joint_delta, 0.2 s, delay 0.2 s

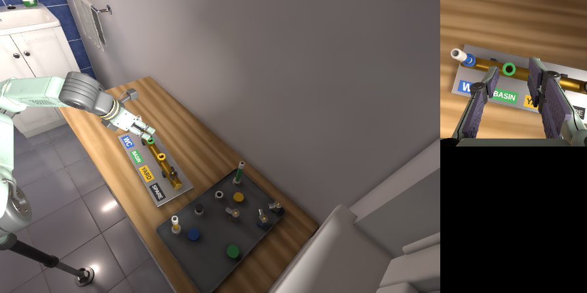R joints -87 92 59 138 94 95 -61, 617 117 156, 52 9 -85, 18 -98 0, 42. Torso joints 586. Base. Camera 460 -422 688, 46 47 -75, 78 -62 10

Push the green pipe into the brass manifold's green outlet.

R653550522447504486469500 T501 B500500500
